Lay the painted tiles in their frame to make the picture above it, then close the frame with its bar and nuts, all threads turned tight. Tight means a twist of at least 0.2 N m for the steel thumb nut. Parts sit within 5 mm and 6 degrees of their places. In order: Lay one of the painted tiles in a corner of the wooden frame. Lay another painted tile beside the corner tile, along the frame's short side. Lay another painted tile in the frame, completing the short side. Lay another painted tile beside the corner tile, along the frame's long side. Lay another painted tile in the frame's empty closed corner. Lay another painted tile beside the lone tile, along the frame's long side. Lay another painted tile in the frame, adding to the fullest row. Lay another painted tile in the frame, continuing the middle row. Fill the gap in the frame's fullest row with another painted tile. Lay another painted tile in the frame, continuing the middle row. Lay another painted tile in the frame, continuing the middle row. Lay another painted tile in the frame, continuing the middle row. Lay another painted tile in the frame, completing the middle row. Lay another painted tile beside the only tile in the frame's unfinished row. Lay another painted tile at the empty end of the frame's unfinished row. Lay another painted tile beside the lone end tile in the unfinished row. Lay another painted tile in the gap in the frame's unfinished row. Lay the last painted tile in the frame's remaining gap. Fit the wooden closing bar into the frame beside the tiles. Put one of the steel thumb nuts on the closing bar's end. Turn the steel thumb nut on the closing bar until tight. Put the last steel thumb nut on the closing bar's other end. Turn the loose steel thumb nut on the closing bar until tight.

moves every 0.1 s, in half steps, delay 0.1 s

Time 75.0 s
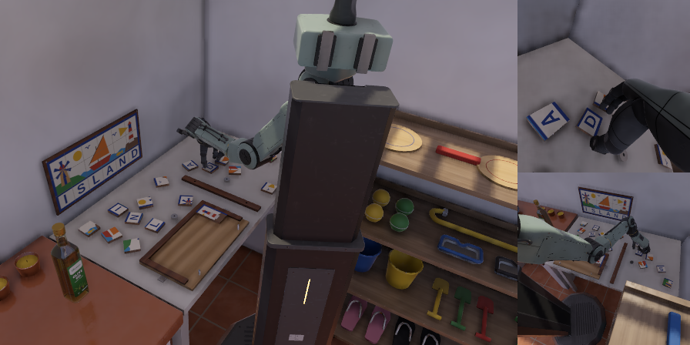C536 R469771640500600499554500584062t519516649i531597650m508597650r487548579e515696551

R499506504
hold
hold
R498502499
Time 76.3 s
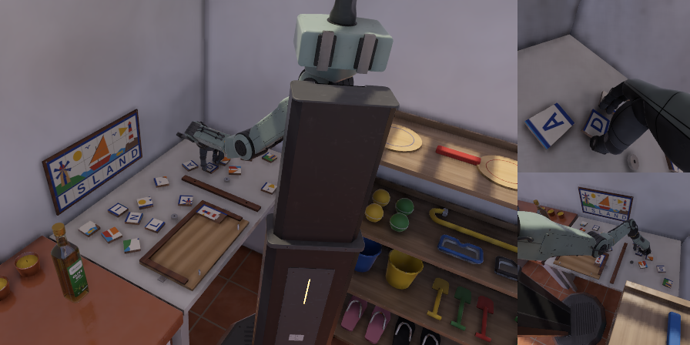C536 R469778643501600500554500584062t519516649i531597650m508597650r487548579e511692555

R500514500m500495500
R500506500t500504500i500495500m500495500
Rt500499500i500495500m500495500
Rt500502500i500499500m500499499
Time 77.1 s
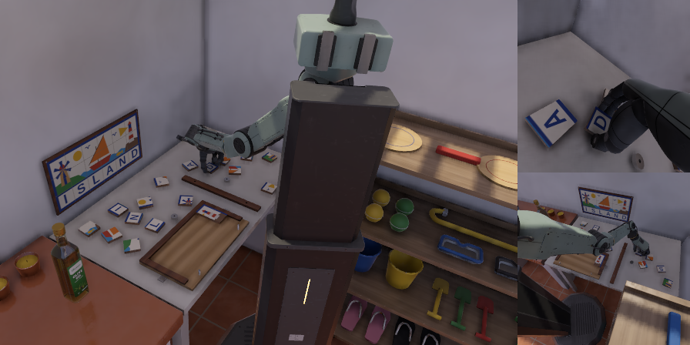C536 R469781642501600500554500584052t519520648i531591650m508591650r487548577e510690557

Rr500500497
Rr500500497
Rr500501497
R500498500
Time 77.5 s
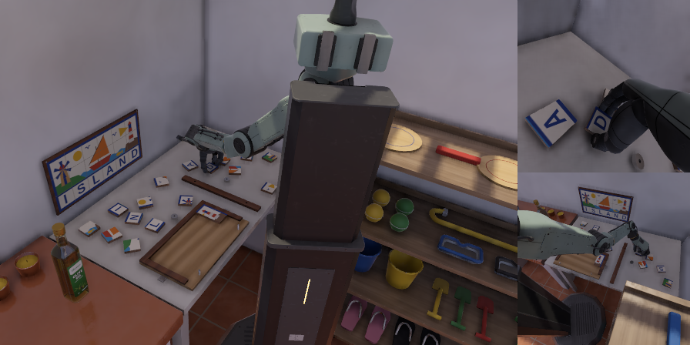C536 R469781642501600500554500584051t519521648i530591650m508591650r487549573e510690557

R499488502r500501497
R500476500
R501460496r500501497
R505450488
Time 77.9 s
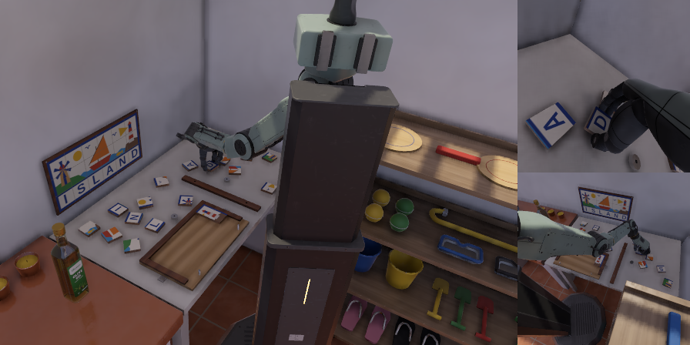C536 R469777642501600500554500584051t520521648i530591650m508591650r487550569e511691556

R507448472
R512456453500498500500r500501499
R519472430
R525486409500498500500
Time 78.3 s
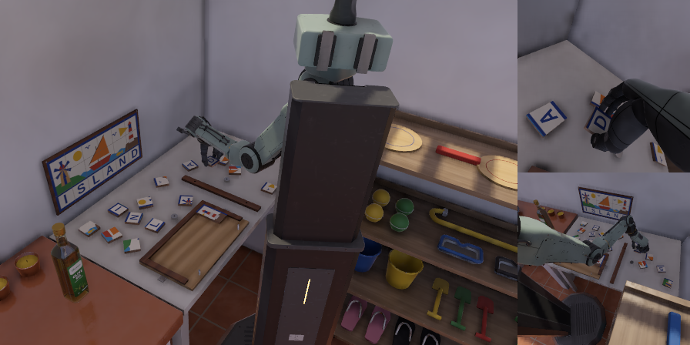C536 R471767635500600501553499585051t520521648i530591650m508591650r487551568e517699547

R528496396
R528500391498498499500
R528502391498496499500
R529504392
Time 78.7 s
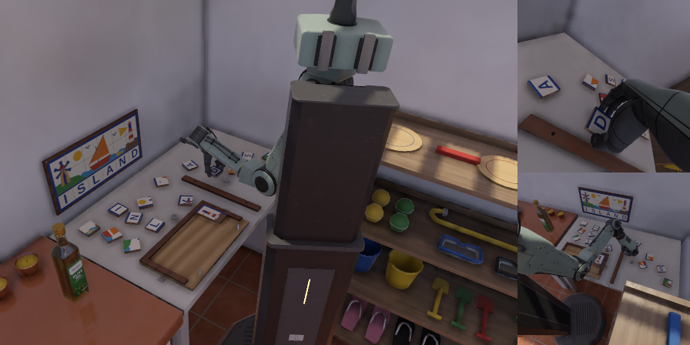C536 R477765612500600501552499586051t520521648i530591650m508591650r487551567e529709531

R530504390498498499500
R529502389497498500500
R529502389497496500500
R529502389t500513498
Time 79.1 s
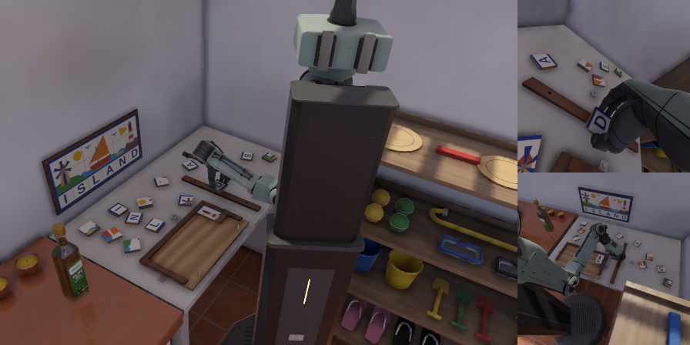C536 R483765588500600501550499587051t520521648i530591650m508591650r487551567e544714516

R529506389498498499500
R529512389498498499500
R528516394497498500500
R527520401497496500500
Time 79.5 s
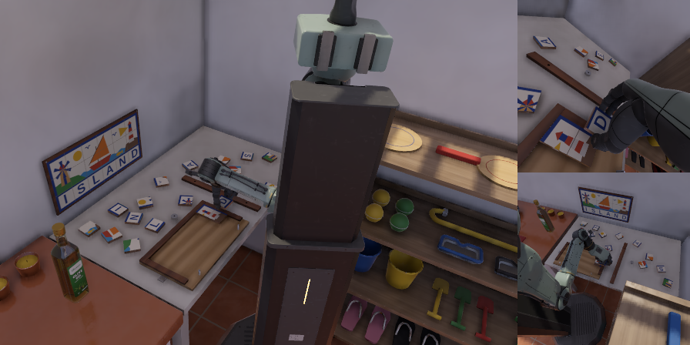C536 R490767564500600502548499588051t519521648i530591650m508591650r487551567e558715508

R522524417
R515524437
R508520462
R505514481
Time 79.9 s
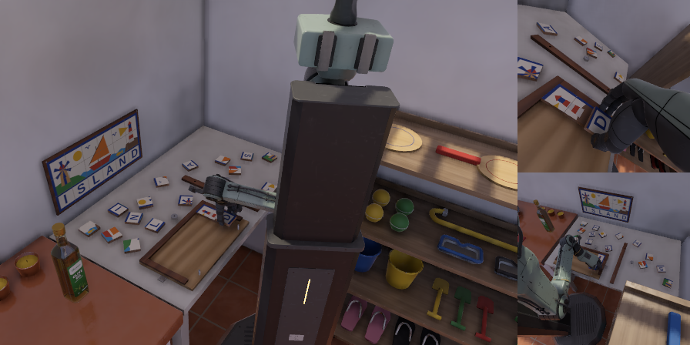C536 R494771547500600501547499588051t519521648i530591650m508591650r487551567e568714507

R504508493
hold
hold
R500500500498500499500
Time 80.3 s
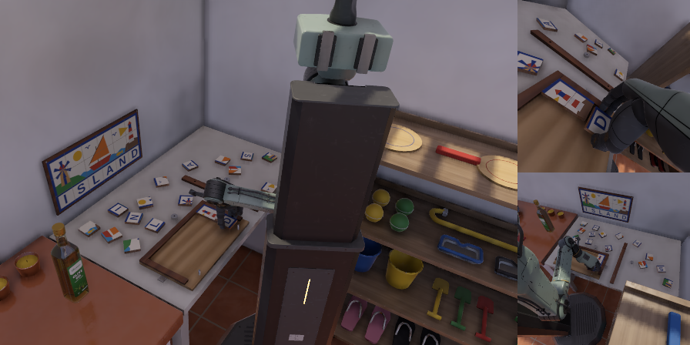C536 R495773546500600501547499588051t519521648i530591650m508591650r487551567e569714507

hold
hold
R498510499500498500500
R498520499499496502500
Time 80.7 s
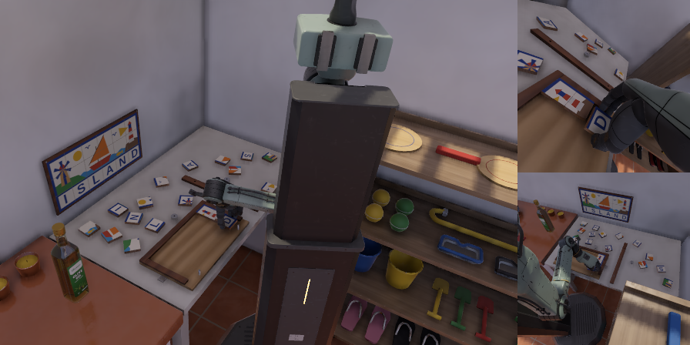C536 R495773546501600500547500588051t519521648i530591650m508591650r487551567e569714507

R497522500
R497518503t500510499i500495500m500495499
R496510502t500503500i500498500m500498500
R497506500t500499500i500501500m500501500
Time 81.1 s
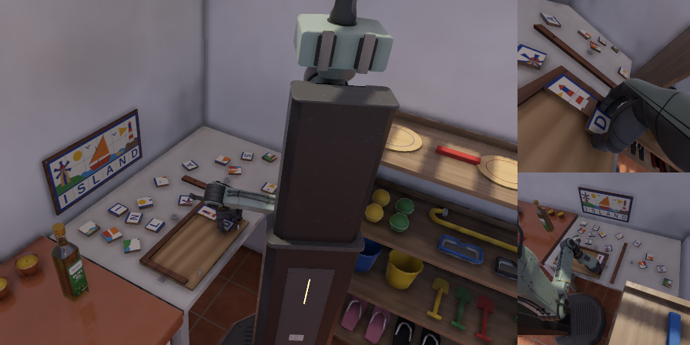C536 R494777546500600499545501589052t519520648i531591650m508591650r487551567e569714507

R499502502
R499500502503500500500i500501500m500501500
R498494499512500495500t500499500i500501500m500502500
R498490496520500488500t500498500i500503500m500504500
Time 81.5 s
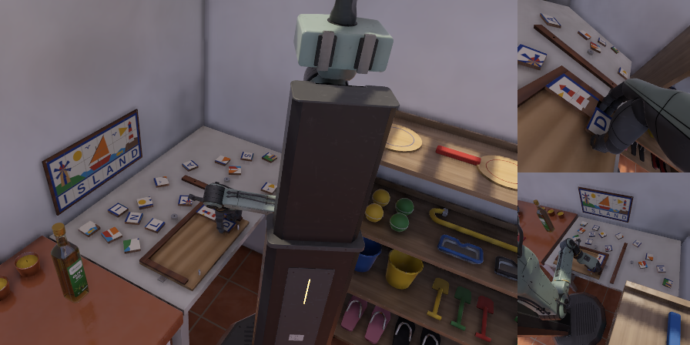C536 R494778546501600502546498589055t519519648i530593650m508592650r487551567e568714507

R500488500523500488500t500496500i500504500
R501492506520500491500t500498500i500503500m500503500r500499503
R507496514512500495500r500498506
R513498521m500501500
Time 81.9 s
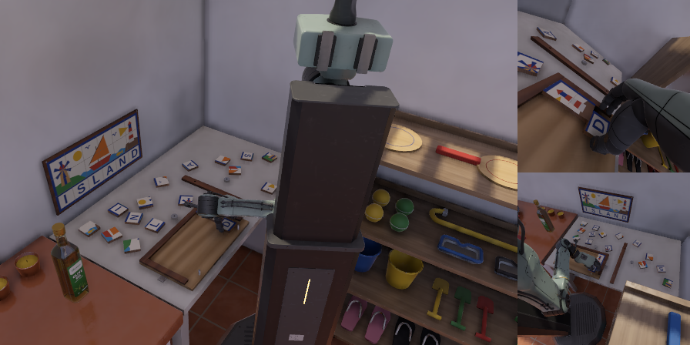C536 R494775547509598517544481587062t519515648i531596650m508596650r487551569e565715508

R513500521501500498500
R509500515
R504500511
R502500507
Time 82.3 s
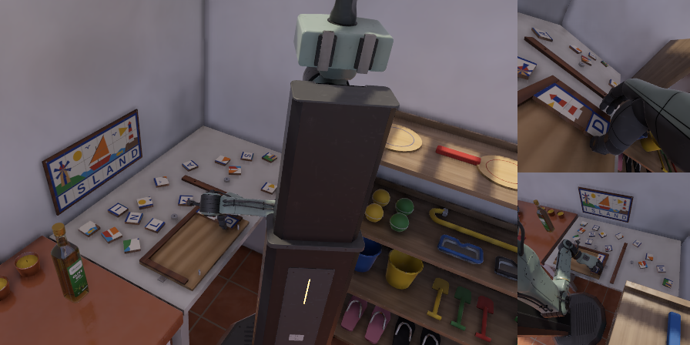C536 R496775551510598518544479587062t519515648i531596650m508597650r487549573e566714508

R502500504
Rt501501500
hold
Rt501502500
hold
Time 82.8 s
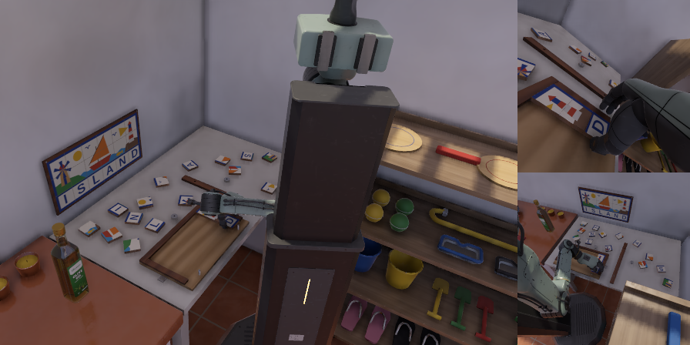C536 R497775552510598519544479587063t519514648i531596650m508597650r487549573e566714508

hold
R498500496t501503500
R495498491t501501500i500502500m500502500r500500501
R496492492t501499500i500503500r500499504
R498486499t500497500m500502500r500499505
R501476506496500502500r500499504
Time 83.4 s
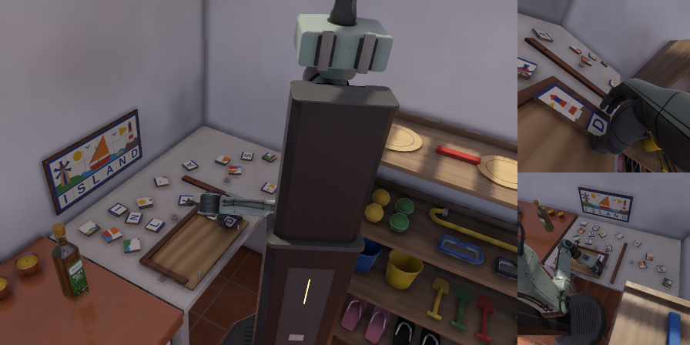C536 R496774551510598519544479587063t520516648i531598650m508598650r487549575e566714508

R503470513492500504500r500500503
R505468532488500505500
R508472553486500507500
R514482568486500507500
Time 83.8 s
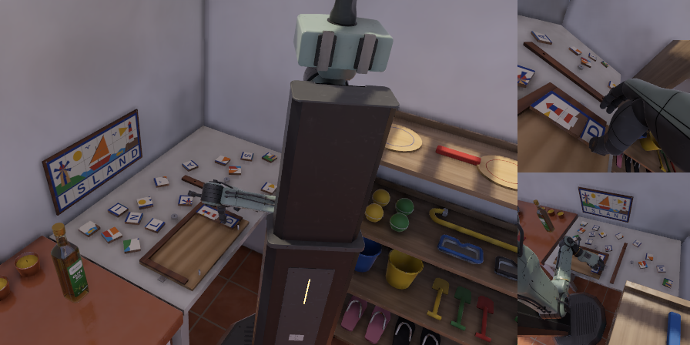C536 R496768554507599513545485588066t520513648i531599650m508599650r487548579e568714507

R519492575488500508500
R523496579491500508500
R529498581493498505500
R537500584496498502500
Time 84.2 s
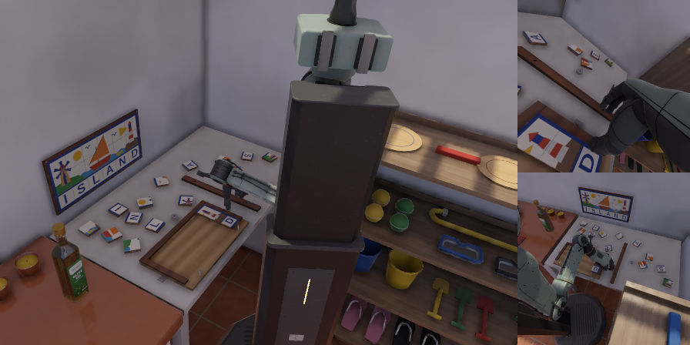C536 R500766570501600502545498589066t520513648i531599650m508599650r487548580e567714503

R545500586
R554500591
R564504589503500500500
R572508582
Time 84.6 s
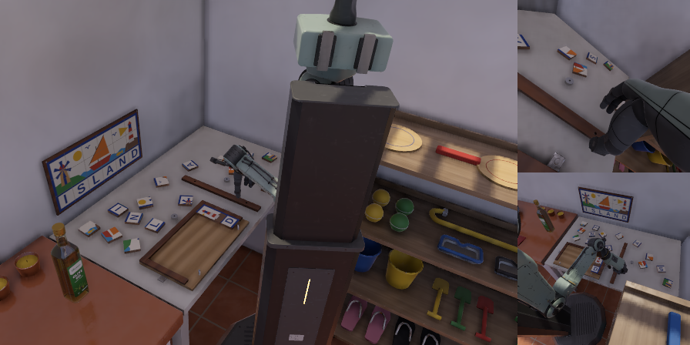C536 R510766589500600499544501590066t520513648i531599650m508599650r487548580e563714502

R577512573503500500500
R581518569
R575522557
R561522539
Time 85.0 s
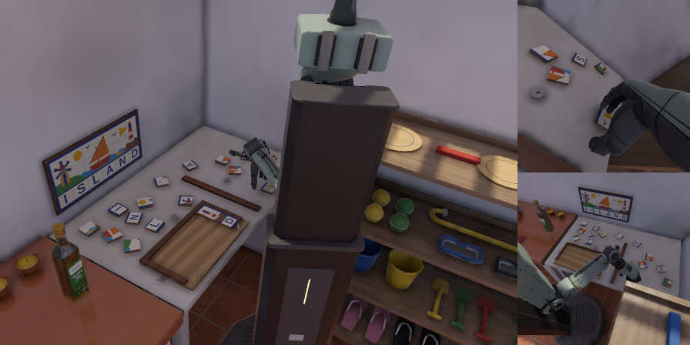C536 R526768606499600499544501590066t520513648i531599650m508599650r487548580e559715502

R541520523
R521514512
R509508505501498498500
hold
